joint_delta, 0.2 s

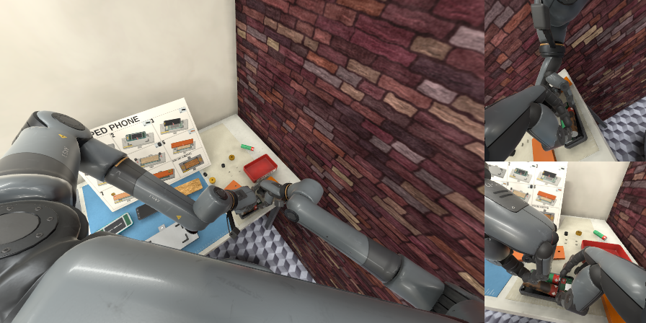R joints 13 41 -57 113 41 -42 33, 387 14 844, -33 37 -87, 82 58 -7, 17, tips 14 24 123, 26 71 124, 6 45 63, -14 43 57. L joints 57 59 -115 129 -10 -49 90, 340 50 871, 1 2 -100, -77 63 1, 0, tips 14 -33 121, 23 -42 114, 6 -45 63, -14 -43 57. Torso joints 762. Base. Head 12 56. Camera 117 15 1505, 55 12 -83, 21 -98 0

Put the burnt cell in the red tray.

R499500500501499500500485t507538484i497462482m500500500r500500500 L498500501500498499499500t507474488i500501500m500500500r500500500 E500500
